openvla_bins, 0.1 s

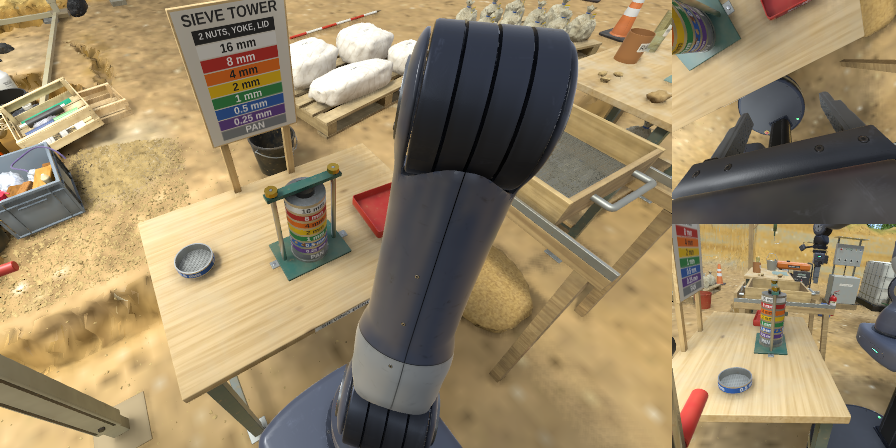R 173 -44 699, 0 66 75, 93 -27 23, 91. Base. Camera 779, 0 -66 -76

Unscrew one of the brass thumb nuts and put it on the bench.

111 125 128 128 144 146 129 128 128 128
